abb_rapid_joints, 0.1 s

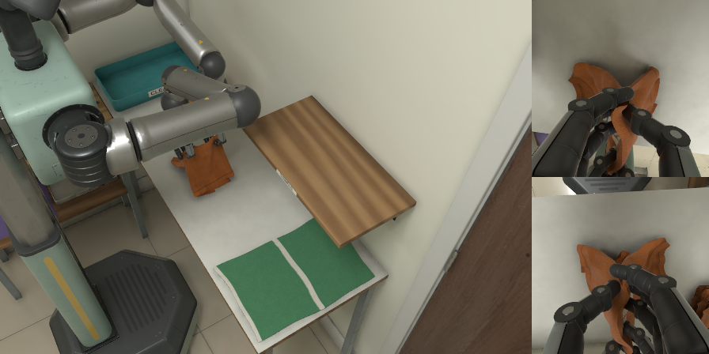R joints 89 8 -110 114 -70 -13 102, 374 19 897, 6 5 -100, -3 100 5, 4, tips 0 -8 145, 23 -3 144, 0 13 148, -23 5 146. L joints 95 8 -117 93 -66 6 -92, 476 24 894, -5 5 -100, 5 -100 -5, 5, tips 0 10 144, 23 6 144, 0 -13 146, -23 -3 146. Torso joints 801. Base. Camera 14 -1028 2130, 33 53 -78, 85 -52 1
T_ROB_R: MoveAbsJ [88.8,8.1,-109.9,113.8,-69.8,-13.3,102.4], vmax, fine, tool0;
T_ROB_R: g_MoveTo 3.8;
T_ROB_R: Set_thumb [0.0,-8.2,144.7];
T_ROB_R: Set_index [23.0,-2.6,143.9];
T_ROB_R: Set_middle [0.0,13.3,147.5];
T_ROB_R: Set_ring [-23.0,4.6,146.4];
T_ROB_L: MoveAbsJ [94.7,7.7,-117.2,92.9,-66.1,5.6,-92.3], vmax, fine, tool0;
T_ROB_L: g_MoveTo 5.0;
T_ROB_L: Set_thumb [0.0,10.0,143.7];
T_ROB_L: Set_index [23.0,5.7,143.7];
T_ROB_L: Set_middle [0.0,-12.7,146.4];
T_ROB_L: Set_ring [-23.0,-3.0,145.9];
Set_torso [800.9];
Set_base [0.0,0.0,0.0];

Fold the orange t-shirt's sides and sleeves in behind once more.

T_ROB_R: MoveAbsJ [90.8,7.4,-107.5,114.7,-71.6,-11.1,104.0], vmax, fine, tool0;
T_ROB_R: g_MoveTo 0.0;
T_ROB_R: Set_thumb [0.0,4.7,138.3];
T_ROB_R: Set_index [23.0,-3.0,143.7];
T_ROB_R: Set_middle [0.0,2.7,144.3];
T_ROB_R: Set_ring [-23.0,-1.1,144.0];
T_ROB_L: MoveAbsJ [97.0,9.6,-116.0,95.5,-67.6,7.1,-92.0], vmax, fine, tool0;
T_ROB_L: g_MoveTo 0.0;
T_ROB_L: Set_thumb [0.0,0.5,139.1];
T_ROB_L: Set_index [23.0,6.6,143.2];
T_ROB_L: Set_middle [0.0,-5.9,143.8];
T_ROB_L: Set_ring [-23.0,1.9,143.6];
Set_base [0.0,-0.1,0.0];
